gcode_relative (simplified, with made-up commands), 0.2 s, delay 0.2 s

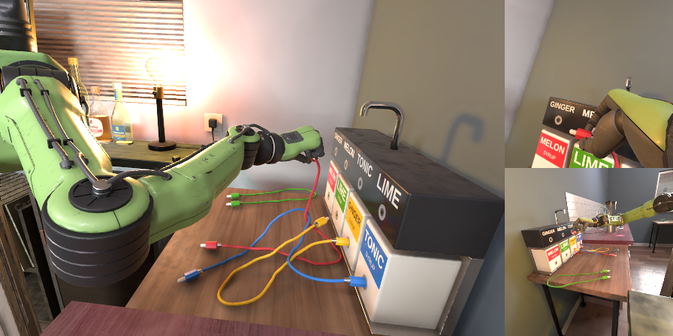R 570 -392 211, 77 9 -64, 61 -42 67, 4, tips 16 34 124, 16 60 125, 7 45 63, -10 43 55. Base. Camera 64 -766 393, 60 72 -34, 78 -63 5

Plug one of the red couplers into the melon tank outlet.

G91 G1 X-9.2 Y-11.0 Z16.4 A6.5 B0.4 C-9.9 S0.0
